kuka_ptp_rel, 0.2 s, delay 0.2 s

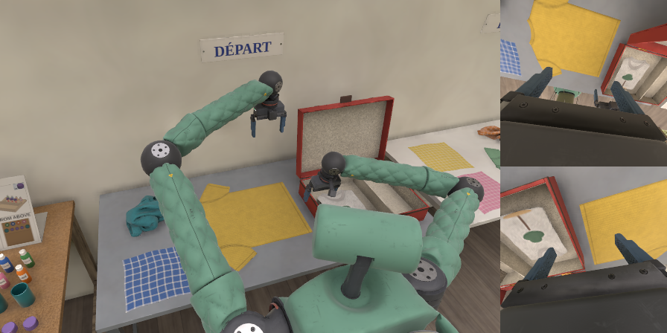R joints 83 63 -75 131 -98 92 -112, 623 -262 214, 21 3 -98, 3 100 4, 110. L joints 113 15 -92 79 -69 98 -115, 809 -93 452, 0 0 -100, 0 -100 0, 110. Torso joints 622. Base. Camera -269 357 1192, 74 -26 -62, -32 -95 1

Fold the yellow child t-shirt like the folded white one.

R: PTP_REL {A1 1.13, A2 -1.26, A3 -2.47, A4 1.14, A5 -2.02, A6 -0.90, A7 2.13}
L: PTP_REL {A1 -0.35, A2 0.16, A3 -0.18, A4 0.55, A5 -0.27, A6 -0.46, A7 0.24}
SET_torso({t1 7.5})
